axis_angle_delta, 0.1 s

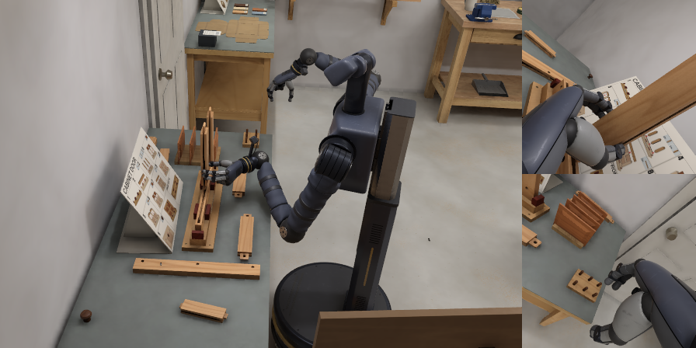R 399 -400 238, 0 1 -100, 97 24 0, 65, tips 15 7 125, 24 86 126, 6 87 126, -10 40 66, -22 39 59. L 532 173 189, 97 26 0, 26 -97 0, 42, tips 15 -17 124, 24 -74 125, 6 -74 125, -10 -43 56, -22 -42 51. Base. Camera -58 1660 1268, 21 -80 -56, -96 -28 5

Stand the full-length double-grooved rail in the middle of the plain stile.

right position: 0.0 0.0 0.0; gripper: 6.4; thumb: 0.0 0.0 0.0; index: 0.0 0.0 0.0; middle: 0.0 0.0 0.0; ring: 0.0 0.1 0.0; little: 0.1 0.0 -0.1
left position: 0.0 0.1 -0.4; rotation: 0.07 0.06 1.00 0.5; gripper: 2.7; thumb: 0.5 -4.4 -1.7; index: -0.2 2.4 -0.7; middle: -0.1 2.4 -0.9; ring: 0.0 0.1 0.0; little: 0.1 0.1 0.1
base: 0.0 0.0 0.0
